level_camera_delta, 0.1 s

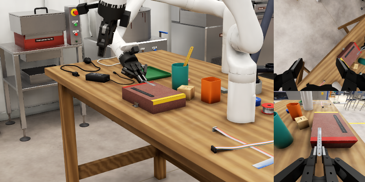R 5 477 1738, 44 50 -75, -86 0 -51, 12. L -98 230 1205, -21 94 28, 18 -25 95, 85. Camera 533, -1 29 96, 100 3 0

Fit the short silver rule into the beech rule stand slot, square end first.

R500489500500500500488
